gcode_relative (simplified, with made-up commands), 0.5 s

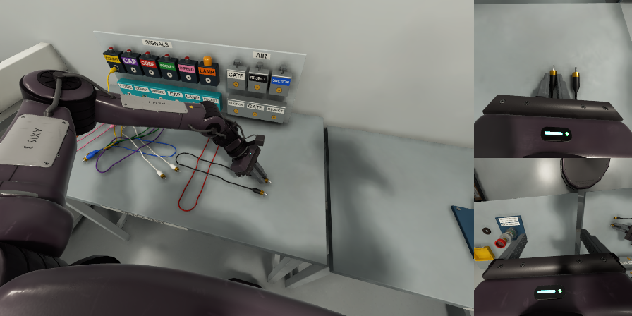R 344 -384 381, 0 0 -100, 0 100 0, 110. L 493 21 18, -11 -63 -77, -99 16 0, 12. Base. Head 14 52. Camera 128 17 582, 60 15 -79, 24 -97 0

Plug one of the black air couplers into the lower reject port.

T1 G91 G1 X-0.1 Y-0.1 Z0.0
T2 G91 G1 X33.5 Y10.6 Z34.7 A-0.3 B-0.2 C14.8 S0.5
